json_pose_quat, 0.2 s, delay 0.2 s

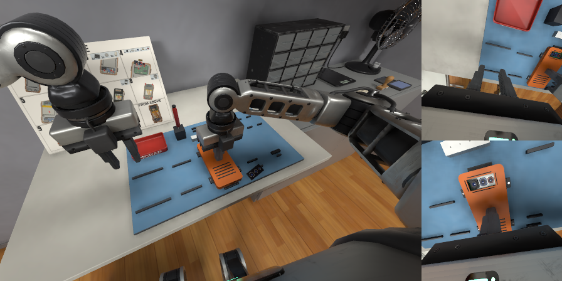R 376 -113 38, 0 0 -100, 16 -99 0, 0. L 347 106 140, 0 0 -100, 16 -99 0, 32. Base. Head -15 47. Camera 117 -21 406, 65 -17 -74, -26 -97 0
{"right": {"position": [0.376, -0.113, 0.038], "rotation": [0.001, -0.997, -0.079, 0.000], "gripper": 0.000}, "left": {"position": [0.347, 0.106, 0.140], "rotation": [0.000, -0.997, -0.078, -0.002], "gripper": 0.032}, "base": [0.000, 0.000, 0.000], "head": [-0.260, 0.828]}

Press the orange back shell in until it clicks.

{"right": {"position": [0.371, -0.111, 0.037], "rotation": [0.000, -0.997, -0.079, 0.000]}, "left": {"position": [0.348, 0.107, 0.140], "rotation": [0.000, -0.997, -0.079, -0.001]}, "head": [-0.262, 0.828]}
